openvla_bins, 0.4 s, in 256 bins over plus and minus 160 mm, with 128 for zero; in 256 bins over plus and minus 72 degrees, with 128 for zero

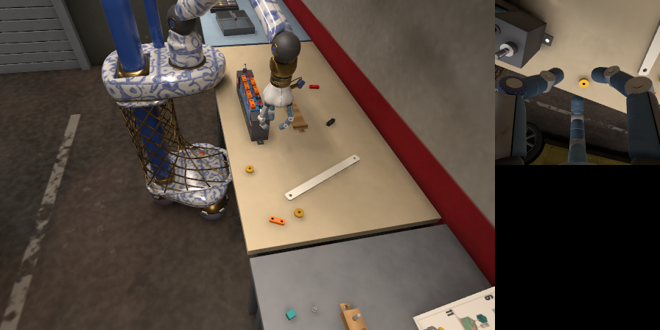R 84 -137 919, -6 65 75, 12 75 -65, 40, tips 0 -28 147, 24 14 147, -24 14 147. Base. Camera 1607, 3 -66 -75

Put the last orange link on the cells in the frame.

132 190 138 127 151 152 71 128 128 128 128 128 128 128 128 128 128 128 128
